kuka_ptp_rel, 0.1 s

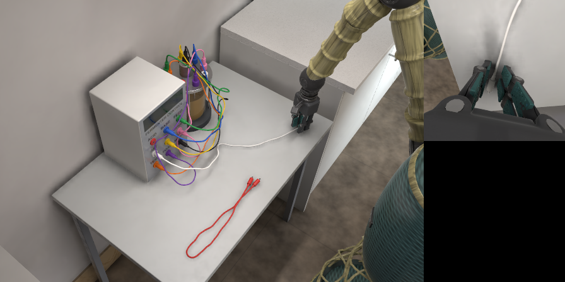R joints 155 7 -24 136 14 -18 94, 473 -404 24, 0 0 -100, 74 -67 0, 25. Torso joints 460. Base. Camera 456 805 1283, 19 -62 -76, -95 -31 2

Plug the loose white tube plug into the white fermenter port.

PTP_REL {A1 -0.24, A2 0.14, A3 0.06, A4 -0.04, A5 0.04, A6 0.25, A7 -0.05}
